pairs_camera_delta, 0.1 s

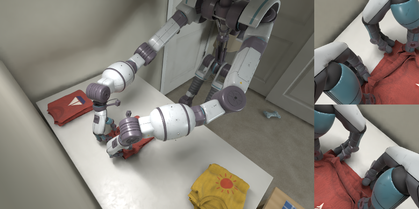R -248 155 919, 26 49 83, -46 82 -34, 30, tips 21 33 153, 30 83 155, 6 84 155. L -165 228 859, 23 45 86, 93 -37 -5, 31, tips 21 -32 153, 30 -84 155, 6 -83 154. Base. Camera 841, 5 -68 -73

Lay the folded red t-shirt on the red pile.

R: position x=-1 y=+0 z=+0 grip=+1 thumb thumb_x=+0 thumb_y=+0 thumb_z=+0 index index_x=+0 index_y=+0 index_z=+0 middle middle_x=+0 middle_y=+1 middle_z=+0 | L: position x=-1 y=+0 z=+0 rotation rx=-0.1 ry=-0.2 rz=+0.1 grip=-1 thumb thumb_x=+0 thumb_y=-1 thumb_z=+0 index index_x=+0 index_y=+1 index_z=+0 middle middle_x=+0 middle_y=+0 middle_z=+0 | base forward=+0 left=+0 turn_left=+0.0
